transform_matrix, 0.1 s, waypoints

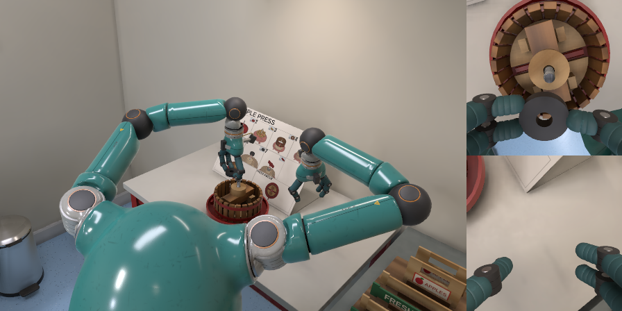R 432 -320 178, 31 -6 -95, 45 -87 20, 59, tips 0 -39 145, 12 37 146, -12 38 146. L 470 -63 188, 3 1 -100, -78 -63 -3, 33, tips 0 26 129, 12 -24 131, -12 -24 131. Base. Camera -626 -280 882, 86 17 -49, 21 -98 4
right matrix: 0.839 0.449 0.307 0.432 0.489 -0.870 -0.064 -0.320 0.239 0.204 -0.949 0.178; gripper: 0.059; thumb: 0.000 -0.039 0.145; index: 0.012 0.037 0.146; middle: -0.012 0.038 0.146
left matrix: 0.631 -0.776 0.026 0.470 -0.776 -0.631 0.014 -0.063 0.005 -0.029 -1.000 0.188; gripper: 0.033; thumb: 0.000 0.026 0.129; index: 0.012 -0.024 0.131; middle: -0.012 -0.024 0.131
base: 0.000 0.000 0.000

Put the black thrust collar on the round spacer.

right matrix: 0.840 0.448 0.305 0.432 0.486 -0.872 -0.058 -0.319 0.240 0.197 -0.951 0.178; gripper: 0.060; index: 0.012 0.038 0.146; middle: -0.012 0.038 0.147
left matrix: 0.631 -0.776 0.025 0.467 -0.776 -0.631 0.011 -0.067 0.008 -0.026 -1.000 0.189; gripper: 0.019; thumb: 0.000 0.022 0.127; index: 0.012 -0.020 0.129; middle: -0.012 -0.020 0.129
base: 0.000 0.000 0.001
